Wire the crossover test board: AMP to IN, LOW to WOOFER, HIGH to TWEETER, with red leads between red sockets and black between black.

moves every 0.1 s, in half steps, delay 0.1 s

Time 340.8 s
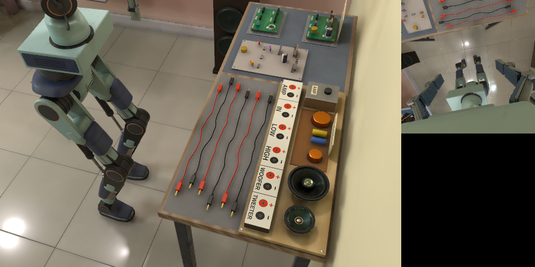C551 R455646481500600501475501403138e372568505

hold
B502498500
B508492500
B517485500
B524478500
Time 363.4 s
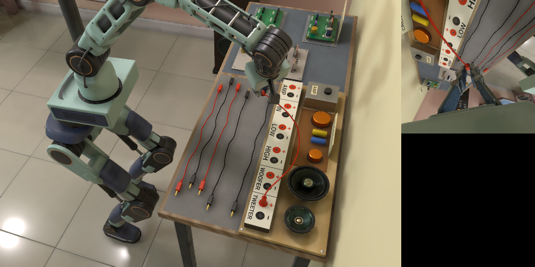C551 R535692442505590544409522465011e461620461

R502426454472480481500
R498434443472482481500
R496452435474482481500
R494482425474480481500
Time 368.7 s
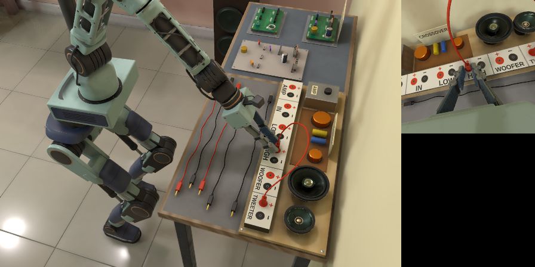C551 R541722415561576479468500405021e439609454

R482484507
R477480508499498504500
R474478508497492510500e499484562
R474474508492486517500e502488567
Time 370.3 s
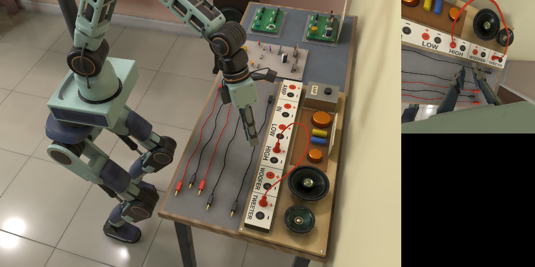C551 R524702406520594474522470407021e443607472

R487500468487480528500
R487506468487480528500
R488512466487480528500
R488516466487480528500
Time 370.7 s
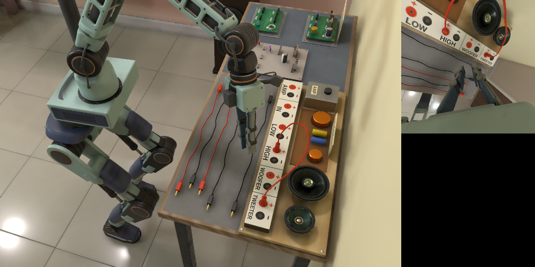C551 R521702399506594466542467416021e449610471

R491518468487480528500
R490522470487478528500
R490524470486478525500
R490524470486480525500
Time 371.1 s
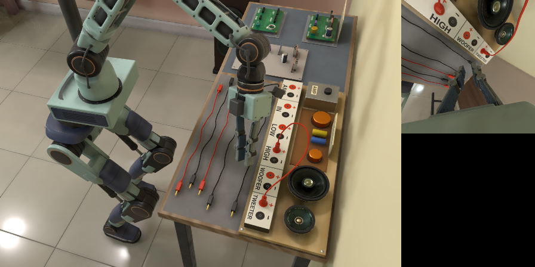C551 R519706391492590457562471427021e457615470

R492526471486480525500
R493530472487478528500
R490530473487480528500
R491532476487480528500
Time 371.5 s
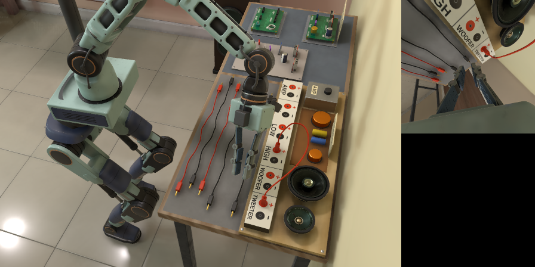C551 R517712385483583447577478441021e463621470

R491534478488478526500
R492536481486478525500
R490540483485480526500
R492536487488482523500
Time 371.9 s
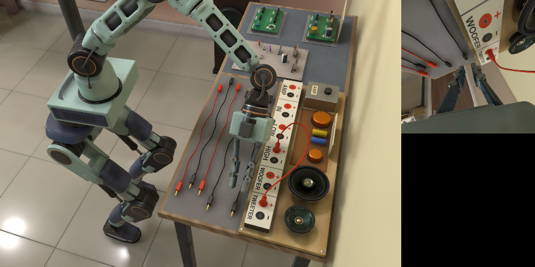C551 R515719380476573435589490456021e470627472

R496526489492486517500
R495516494496492509500
hold
hold
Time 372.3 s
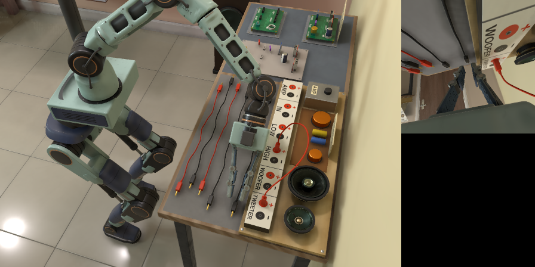C551 R514725377474565428594500466021e475632474

R500500500500500500500
hold
R502506497500502500500
R502514494500508500500
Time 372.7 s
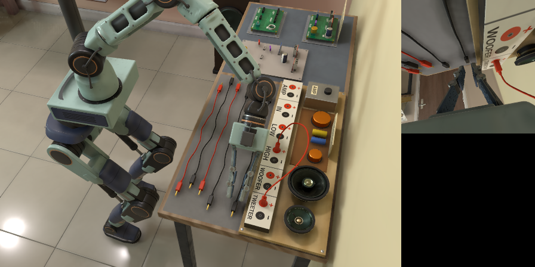C551 R514725377474564428594500466021e475633474

R502522491500510500500
R500526490
R494524491
R496520492
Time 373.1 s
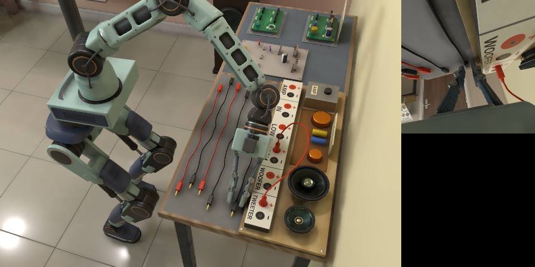C551 R514730375471564429592500461021e478637472

R498514496
hold
R500506500
hold
hold
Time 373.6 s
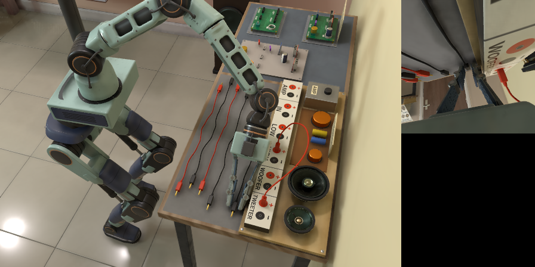C551 R513732375471564429592499462020e479638472

R500506500502500501490
R500506500502500501490
R498506499502500501481
hold
hold
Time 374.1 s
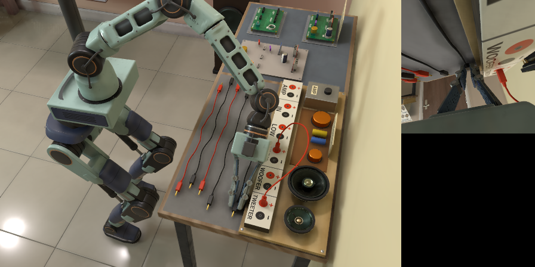C551 R514732374471564429592499462012e479639472

hold
hold
hold
R497500500e501500506
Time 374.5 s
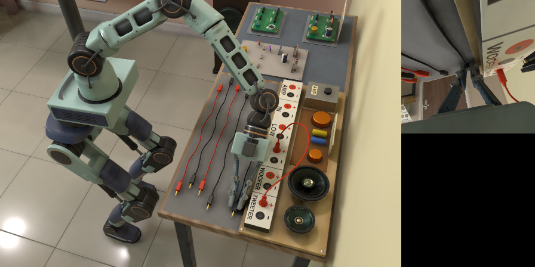C551 R514732374471564429592499462011e479639472

R497490500
R500478500502502497500
R501466498504506491500
R500464497508512483500
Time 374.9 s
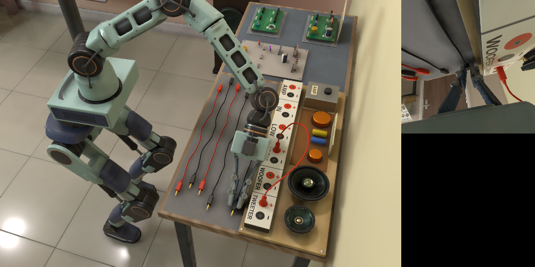C551 R513730374471565430592499461011e478637472

R500462497511518476500
R500462497513522472500
R500460497514524471500
R501462498512522471500
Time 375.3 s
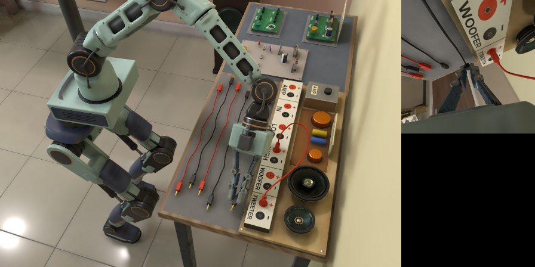C551 R513722374474575439585488449011e472630467

R502464501512522471500
R504466508513522472500
R508472513513520472500
R510476517513522470500
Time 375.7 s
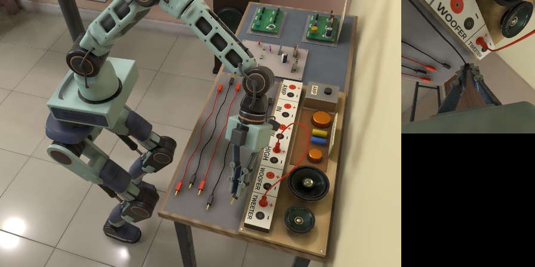C551 R514714375482585450572476434011e465623463

R510482520513522470500
R512486521514522471500
R510492523513520472500
R512496524513520472500
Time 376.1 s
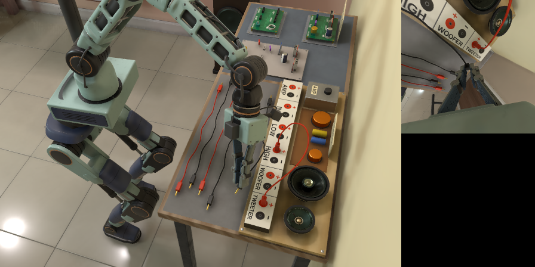C551 R516709379495592461553469421011e458618461

R514496525513522472500
R513498522513522472500
R514498521513522470500
R517498518513522470500
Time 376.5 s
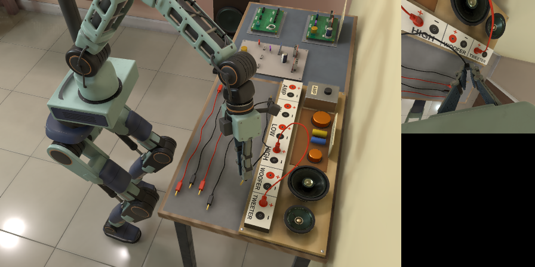C551 R519709384509595470533469411011e452614461

R522498514514520471500
R524500508514520471500
R524500501513522470500
R525500496512522471500
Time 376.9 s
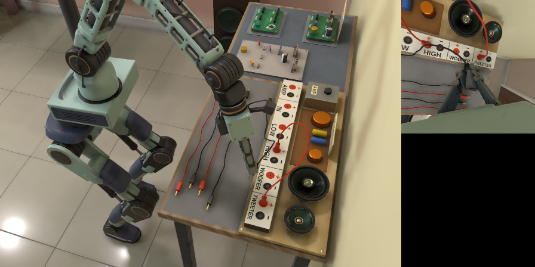C551 R524708387526594477511473404011e446611460

R524502491513522472500
R524504488514522471500
R524506488513520470500
R518514489512520471500
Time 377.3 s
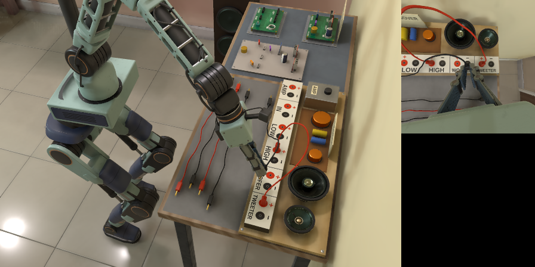C551 R529709386542588480489483402011e444610456

R510524493512522471500
R504528498512518474500
R498522499508514479500
R496512499504508488500e486500485
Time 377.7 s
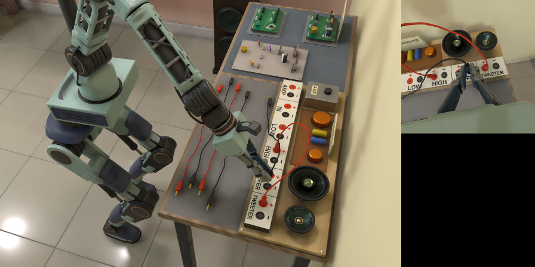C551 R532713384557579480472496404011e439611450

R497506500504504495500
hold
hold
hold
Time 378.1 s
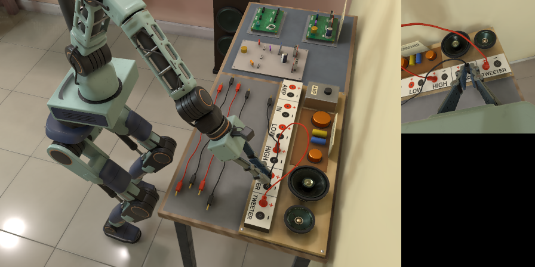C551 R532715384561577480468501405011e438611448

R500504500
R500508500
R500510500
R499512502
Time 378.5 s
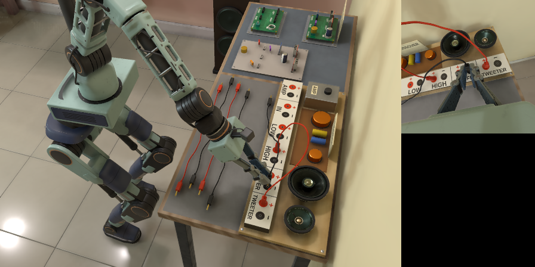C551 R532716384561577480468500405011e438611447

R499514502
R500514500
R498510499
hold
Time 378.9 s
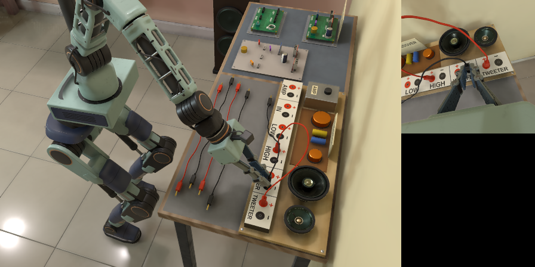C551 R532719384561576480468500405011e438612446

hold
R500514500499500502500
R500524500
R497530500
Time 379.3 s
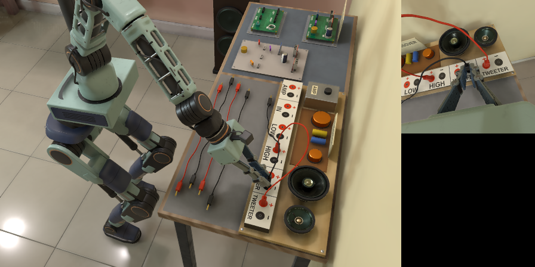C551 R531719384561576479468500405011e438612445

R494530501
R493538502
R490544503
R490542503
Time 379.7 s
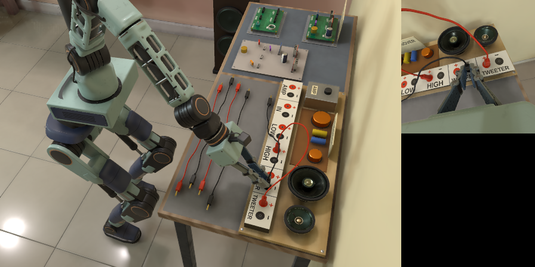C551 R531721384563574478468499405011e436613442

R493536502
R496526502
R499514502
R500504500
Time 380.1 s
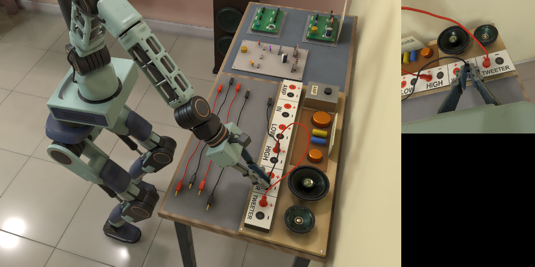C551 R531722384563575479468500405011e436613441

R500498500
R500498500
hold
hold
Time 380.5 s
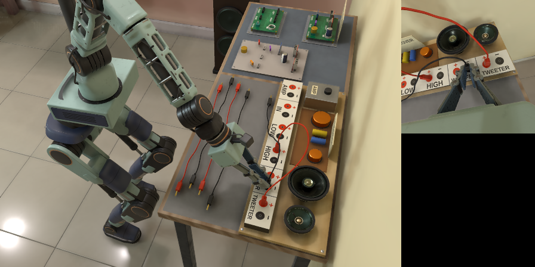C551 R532722384561577479468500405011e438613444

R500498500500500500526
hold
hold
hold
hold
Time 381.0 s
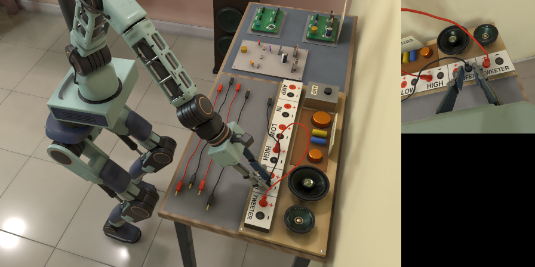C551 R532721384561576479468500405033e438613444

hold
R497498500
R493496502
R489490504
R482486507
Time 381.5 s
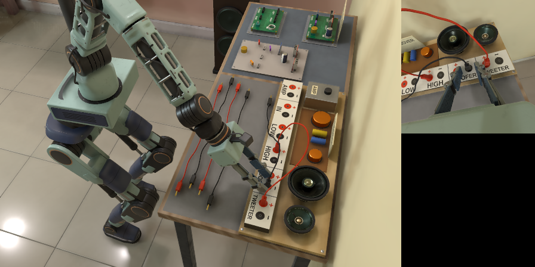C551 R531721384561577479468500405038e437612444

R476480512
R470474520
R474476538
R484482561
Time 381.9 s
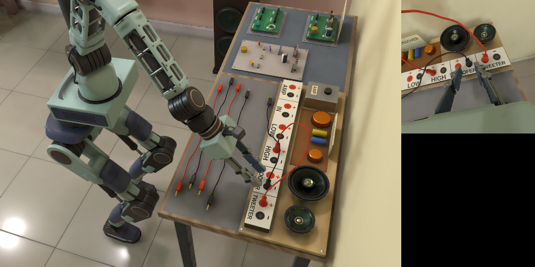C551 R526716387561576479468500405038e433609448

R498490579
R506496589
R508500589
R512500591502498501500
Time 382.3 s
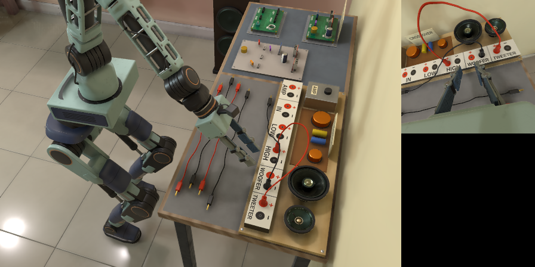C551 R524714403561576479468500405038e428604458

R513502592
R514502591500498500500
R514502588
R515504586
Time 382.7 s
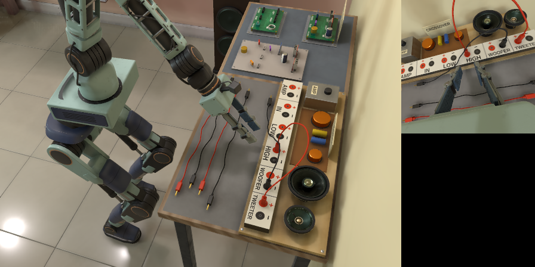C551 R527714423561576480469500405038e426601466

R516504582
R514504565
R511502556
R510502553
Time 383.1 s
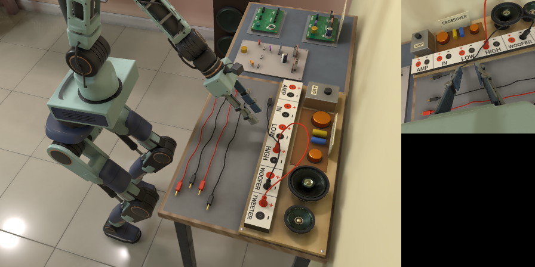C551 R530715440562576480469500405038e427601475

R511504558499498502500
R513506560
R515504564
R519506574e509512564
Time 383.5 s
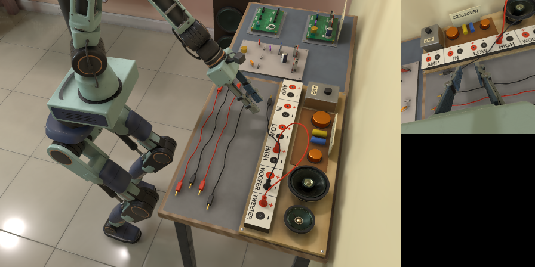C551 R532716452561576480469500405038e429601485

R521510586e512514567
R521518578500500500500e516518565
R524522565
R525528534
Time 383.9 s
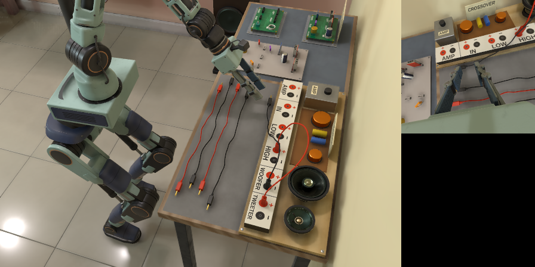C551 R536718468561577480470499405038e432604499

R522534511
R517530498
R512520497
hold
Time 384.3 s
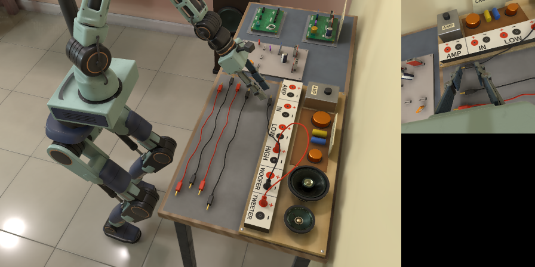C551 R541725473561577480469499405038e439608502

hold
hold
R500500500500498500500
hold
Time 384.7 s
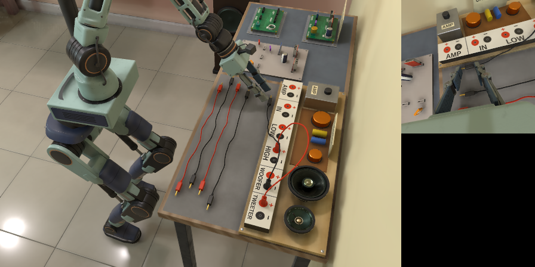C551 R541726472561577480470500405038e441608501

hold
R501510498500502500500
R502520497
R505524496e522506481
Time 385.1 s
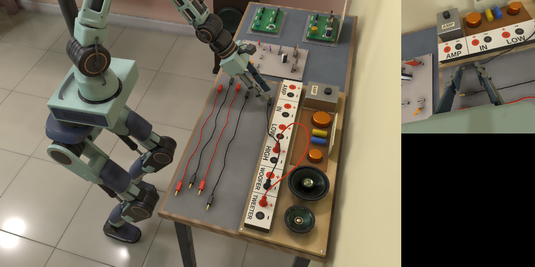C551 R541726472561577480470500405038e441608500

R507520498e520506480
R507514498e517506488
R506510499e512504494
R503504500
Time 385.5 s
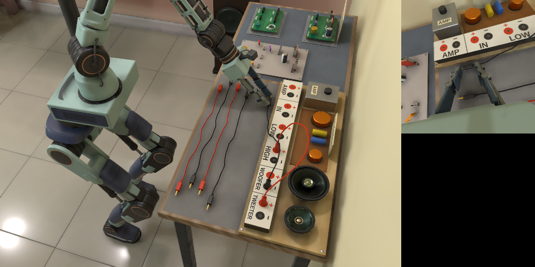C551 R543731472561577480470499405038e446610497

hold
R500500500
hold
R500500500501502498486
hold
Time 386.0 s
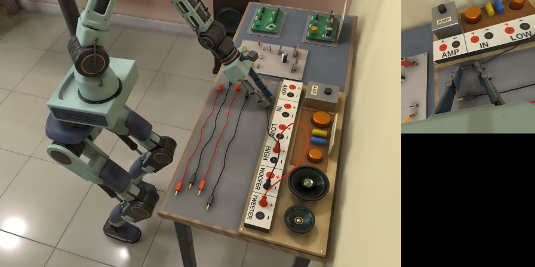C551 R543732471561577480470499405038e447610497

R500500500500500500500
hold
hold
hold
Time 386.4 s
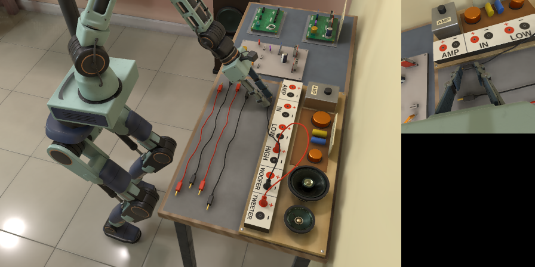C551 R543732472561576480469500405033e447610497

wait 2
R500500500500500500495
R497496500500498500500
R493492502500494500500
R485496504502490501500
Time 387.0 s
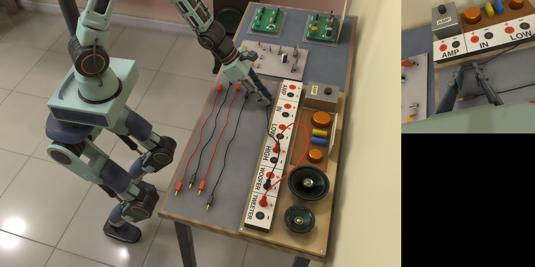C551 R543731472562576480470500405028e446610497

R478500506502490501500
R484502505500490500500
R490504503
R497504500500496500500
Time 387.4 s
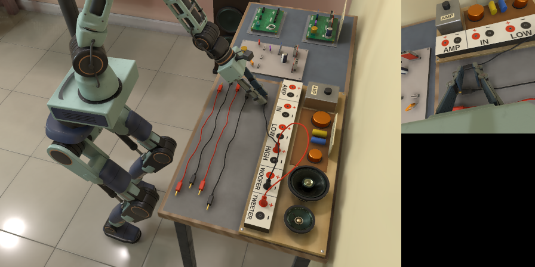C551 R539731473563576485477500403028e444607490

hold
hold
hold
R500500500500500500510
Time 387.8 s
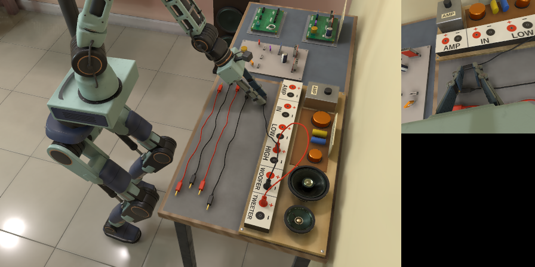C551 R539731473563576486478500402028e444607488

hold
hold
hold
hold
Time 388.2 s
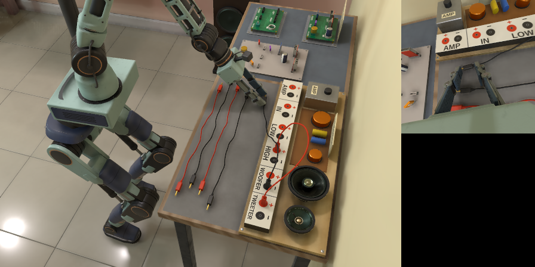C551 R539731473563576486478500402038e444607488

R500498500
R496492502
R492484504
R486474505
R484466505
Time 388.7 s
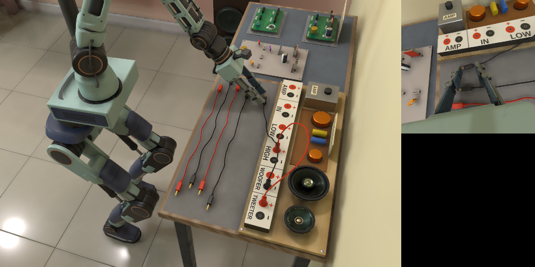C551 R538729473563577486478500402038e442606489

R485470504
hold
R500498500
hold
